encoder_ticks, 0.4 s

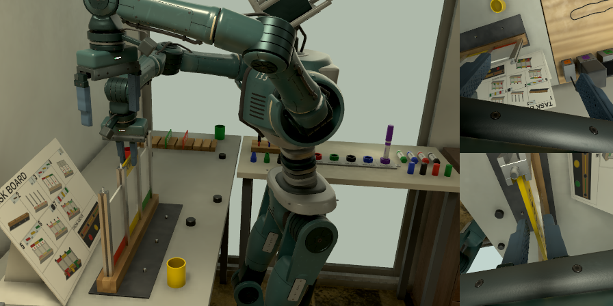R joints 100 -5 -100 64 -78 95 -7, 476 45 259, -5 -19 -98, 96 -27 0, 20. L joints 142 40 -133 67 -54 101 151, 496 354 489, 0 0 -100, 70 71 0, 110. Torso joints 485. Base. Camera 449 1257 763, -19 -91 -37, -98 19 3
3181,1996,908,2781,1159,3134,1969,20,3668,2508,539,2814,1431,3201,3766,110,485,0,0,2048

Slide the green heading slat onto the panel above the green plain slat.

3225,2047,932,2814,1180,3174,1952,20,3668,2506,539,2813,1431,3201,3767,110,485,0,0,2048
